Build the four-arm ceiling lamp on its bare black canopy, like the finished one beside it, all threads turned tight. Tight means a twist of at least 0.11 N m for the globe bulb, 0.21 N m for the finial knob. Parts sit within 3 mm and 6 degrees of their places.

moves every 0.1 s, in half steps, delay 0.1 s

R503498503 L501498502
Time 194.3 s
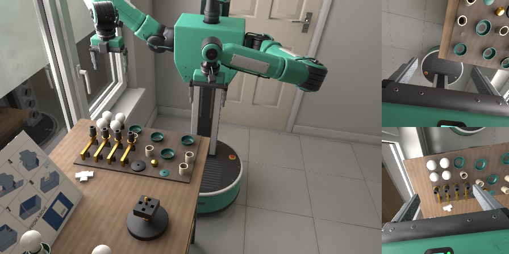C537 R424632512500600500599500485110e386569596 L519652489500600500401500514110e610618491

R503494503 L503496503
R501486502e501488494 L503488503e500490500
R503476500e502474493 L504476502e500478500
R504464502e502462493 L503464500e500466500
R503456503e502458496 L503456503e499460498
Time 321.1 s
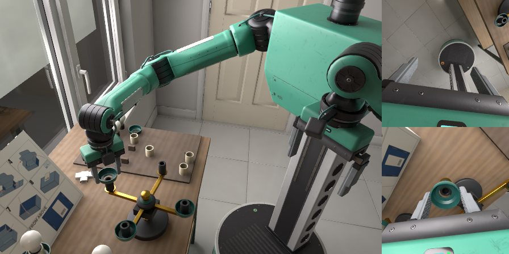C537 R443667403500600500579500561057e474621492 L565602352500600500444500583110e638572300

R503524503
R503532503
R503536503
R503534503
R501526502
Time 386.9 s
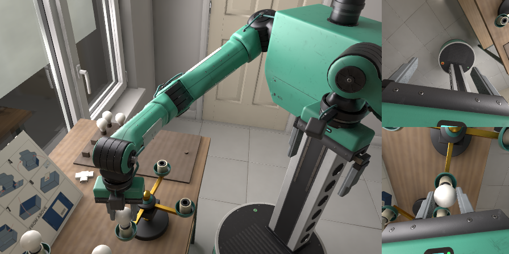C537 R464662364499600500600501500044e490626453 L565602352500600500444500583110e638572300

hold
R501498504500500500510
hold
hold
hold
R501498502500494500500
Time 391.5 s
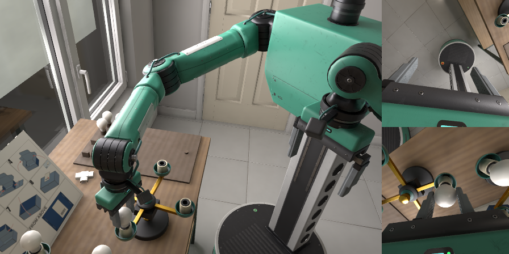C537 R464662364500600500444500417044e481609457 L565602352500600500444500583110e638572300

R501500504499608498500
R501500504500606500500
R502500506502606499500e511518491
R502500506502608499500
R504500505502608499500
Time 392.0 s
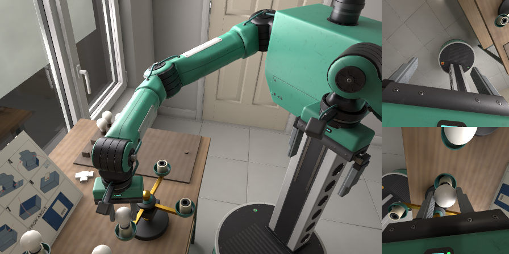C537 R464662364500600500400500500044e482612457 L565602352500600500444500583110e638572300

R504500505500608500500
R504500505500608500500
R504500505499608498500
R504500505500608497500
R504500505500606497500e514520489
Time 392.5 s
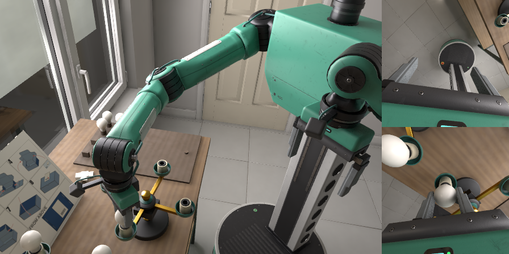C537 R464662364500600499445500583044e483615457 L565602352500600500444500583110e638572300

R504502505500606500500
R505500503500608500500
R505502503500608500500
R504502502499608498500
R504502502500608500500
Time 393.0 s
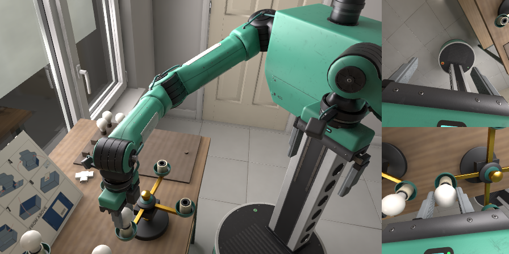C537 R464662364499600500538501592044e486620455 L565602352500600500444500583110e638572300

R505500503500608500500e519520485
R504500505499606498500
R503500503500602497500
R503502503502578499500
R504500502500550500500
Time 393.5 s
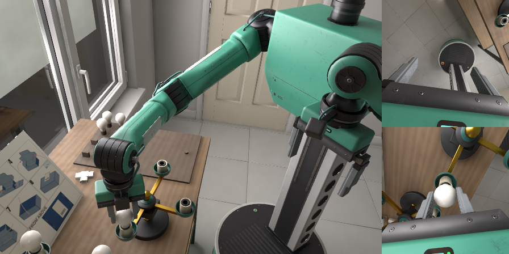C537 R464663364499600500598501521045e489625454 L565602352500600500444500583110e638572300

R504500505500524500500
R504500505500508500495
hold
hold
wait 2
R504500505502500499511
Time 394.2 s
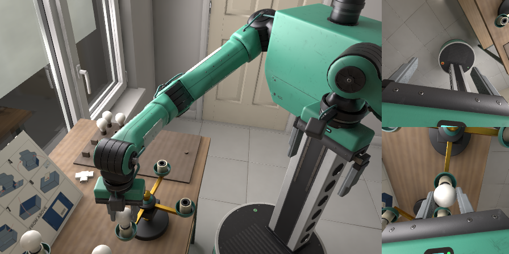C537 R464663364499600500600501499044e490626453 L565602352500600500444500583110e638572300

hold
hold
hold
R500482503
R500454503
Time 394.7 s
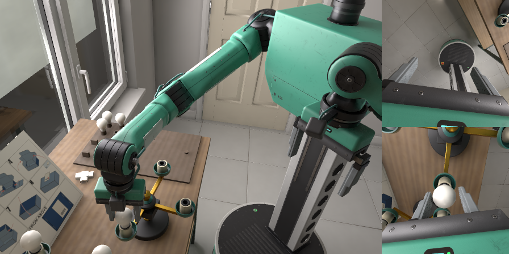C537 R464663364500600501600500499055e490626453 L565602352500600500444500583110e638572300

R496440514497496500500
R488448533497486500500
R478466562500472500500
R467480589500460500500
R458492607500452500500e463514587
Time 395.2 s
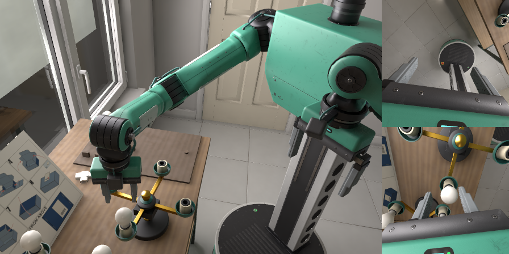C537 R461651373499600500599501513055e485623458 L565602352500600500444500583110e638572300

R456498611500450500500e460502600
R458504609502450499500e452474609
R458506609502450499500e451452617
R459508611500452500500e461456614
R459510611500452500500e480476605
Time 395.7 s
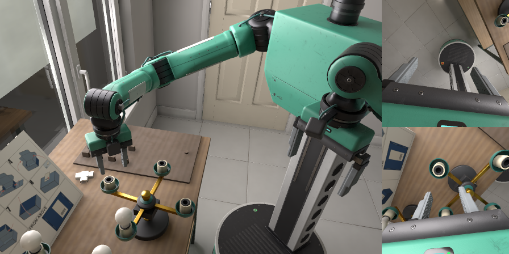C537 R449652401499600500583501556055e474620487 L565602352500600500444500583110e638572300

R459514608500450500500e490486596
R458516607500450497500e499492591
R459516608502450499500
R459516608500452500500
R459518608500452500500
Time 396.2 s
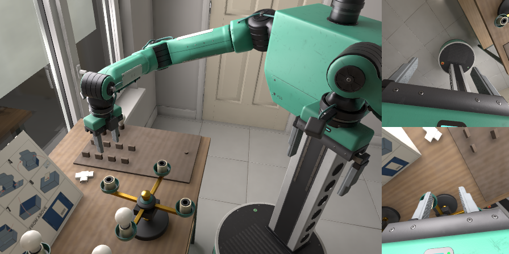C537 R438657429500600500550500586055e471615514 L565602352500600500444500583110e638572300

R459518608500450500500
R461520607500450500500
R460522605500450500500
R458524607501452502500
R460526605501452502500
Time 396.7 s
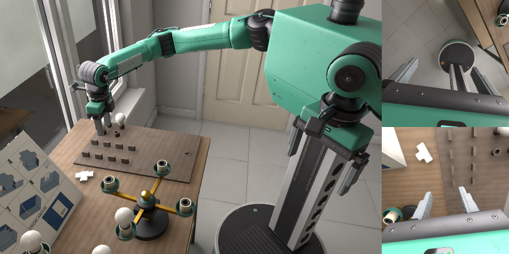C537 R427663457500600500508500600055e475612536 L565602352500600500444500583110e638572300

R460526605500452500500
R461526604500450500500
R462530606501452502500
R461532604501452502500
R463538600500454500500
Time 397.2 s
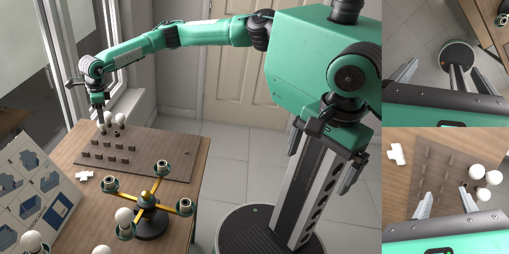C537 R416671485500600500465500594055e481609551 L565602352500600500444500583110e638572300

R463542594500456500500
R472546577501464502500
R485546545501478502500
R495536519501490502500
hold
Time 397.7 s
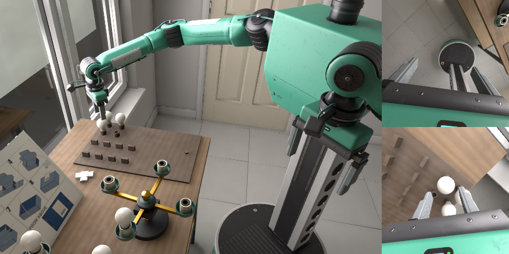C537 R408683504501600500438500579055e484609556 L565602352500600500444500583110e638572300

hold
hold
R503498500
R503508500
R504524499
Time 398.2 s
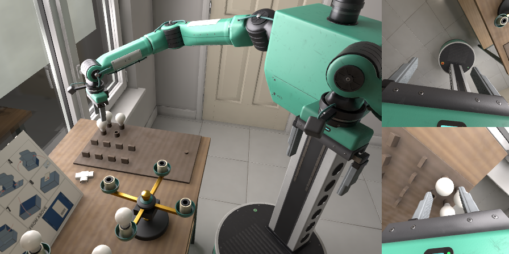C537 R408685504500600500438500578055e484610556 L565602352500600500444500583110e638572300

R505538496
R504544499
R503534500
R503518500
R503506500
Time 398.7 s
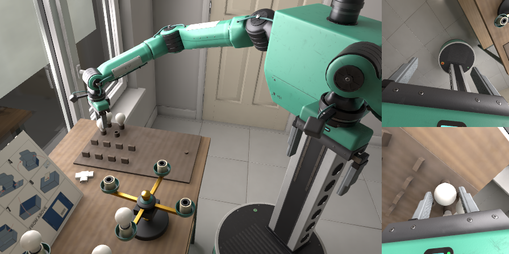C537 R408694504500600500438500578055e484614553 L565602352500600500444500583110e638572300

R503500500
R503498500500500500486
hold
hold
hold
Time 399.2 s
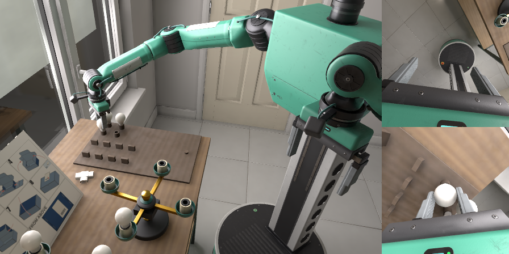C537 R408695504500600500438500578044e484614553 L565602352500600500444500583110e638572300

R502482499
R502456499500498500496
R513436487500488500500
R529428466500470500500
R545430445500450500500
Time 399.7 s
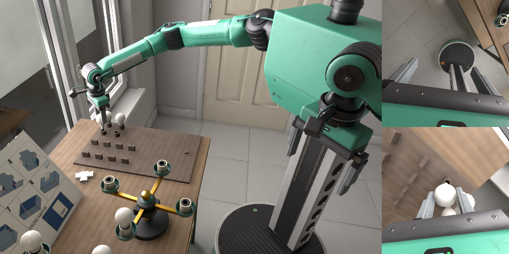C537 R410686502500600500433500574044e484611555 L565602352500600500444500583110e638572300

R558438429499434498500
R566446420499426498500
R568454416499422498500
R568458413500420500500
R571462413500418500500
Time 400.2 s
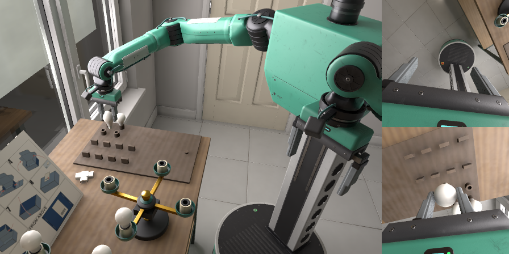C537 R425671482500600500402500520044e484607556 L565602352500600500444500583110e638572300

R573464412500418497500
R573466412500418497500
R572468411500418500500
R572470411500418500500
R574472411499418498500
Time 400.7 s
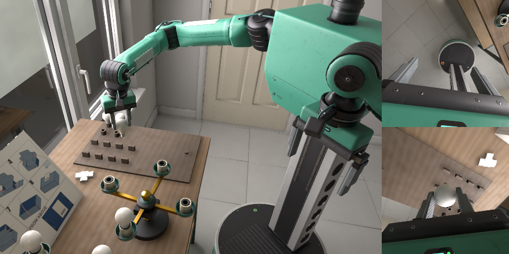C537 R444663459499600501415500447044e479608548 L565602352500600500444500583110e638572300

R573474412499418498500
R573476412499416498500
R573476412500416500500
R573476409500416500500
R574480411500416500500
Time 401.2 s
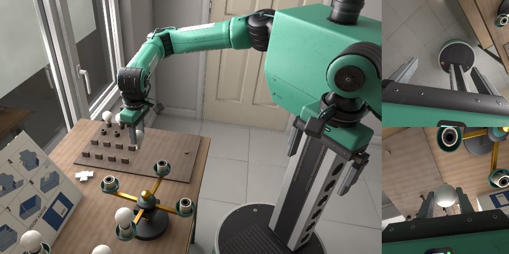C537 R462656436499600500476500403044e473610531 L565602352500600500444500583110e638572300

R574480411499416498500
R574482411499416498500
R573484409497416500500
R573488412498414501500
R573488412498414501500
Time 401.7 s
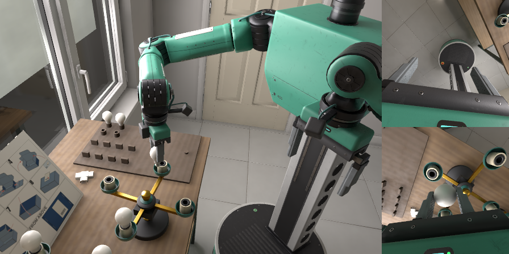C537 R482652412500600500551500414044e469610506 L565602352500600500444500583110e638572300

R573492412499414498500
R573498412499416498500
R569506417498420501500
R556516433498436501500
R535528461497460500500
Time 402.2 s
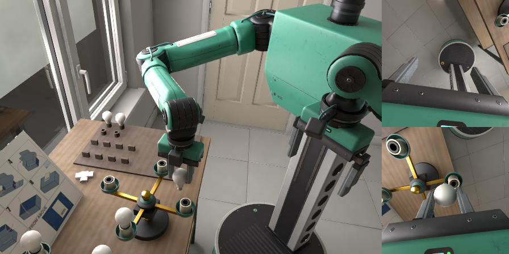C537 R500652388500600500596500473044e472608480 L565602352500600500444500583110e638572300

R516526485499480498500
R504514499
hold
hold
hold
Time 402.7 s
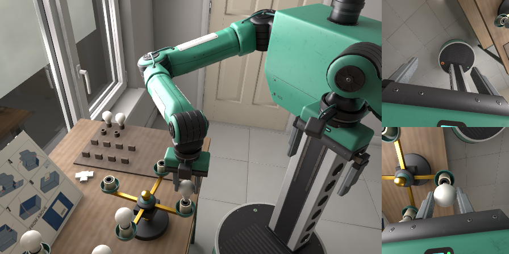C537 R503657385500600500599500486044e474610474 L565602352500600500444500583110e638572300

hold
hold
R499498506
hold
R499498506
hold
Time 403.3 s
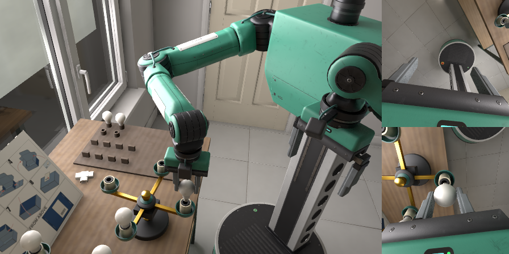C537 R503657385500600500599500486044e474610474 L565602352500600500444500583110e638572300

hold
R501502504
R498508504
R498512504
R500514503
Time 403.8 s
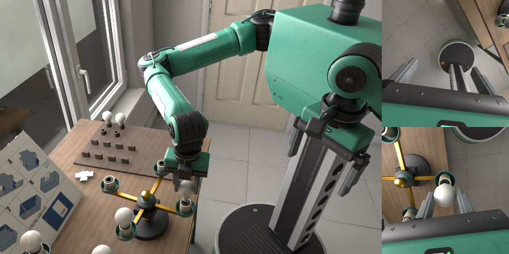C537 R503658385500600500599500486044e474610474 L565602352500600500444500583110e638572300

R503516503
R503516503
R503510503
hold
R501500504500500500500
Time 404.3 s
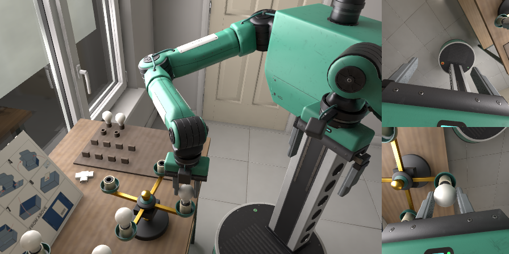C537 R503661385500600500599500486044e474612474 L565602352500600500444500583110e638572300

hold
R501500504500508500500
R501500504500544500500
R501500504500584500500
R501502504502604499500
R501500504502608499500e510528497
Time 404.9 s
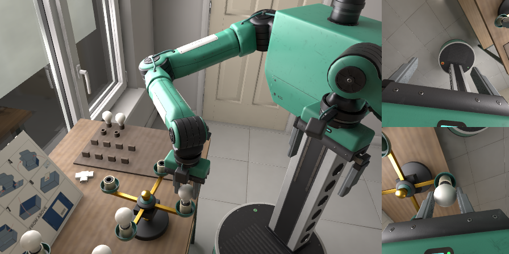C537 R503661385500600500590500457044e475614475 L565602352500600500444500583110e638572300

R501500502502610499500
R503502503500610500500
R503500503500608500500e515532496
R501500504500608500500
R503500503502608499500e505506496
